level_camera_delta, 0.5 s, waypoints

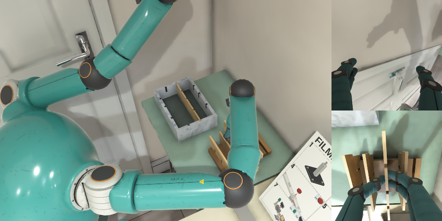R 139 986 690, 0 100 0, 92 0 39, 0, tips 0 -9 144, 12 8 146, -12 8 146. L -154 607 968, -45 57 69, 22 82 -53, 126, tips 0 75 145, 12 -74 147, -12 -74 147. Base. Camera 1047, -8 76 65, 99 11 0

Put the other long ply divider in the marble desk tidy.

R500468500500500500499t500519490i500484492m500486493 L500500500 B500500500
